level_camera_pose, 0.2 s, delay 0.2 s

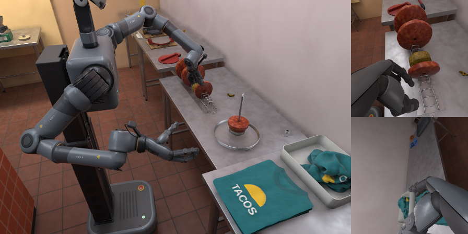R 21 576 629, 83 -8 55, 53 42 -74, 96, tips 17 -13 122, 29 106 123, 6 107 125, -18 107 121. L 141 781 1357, 52 85 -11, 47 -39 -79, 16, tips 17 -24 124, 25 -69 125, 6 -44 75, -13 -40 66. Base. Camera 1775, -1 61 79, 100 2 0
R505644407583492555553542426096t500500500i500500500m500500500r500500500 L535695589552585489547461421016t500500500i500500500m500500500r500500500 B500500500

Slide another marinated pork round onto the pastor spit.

L531693605544589511546488412016
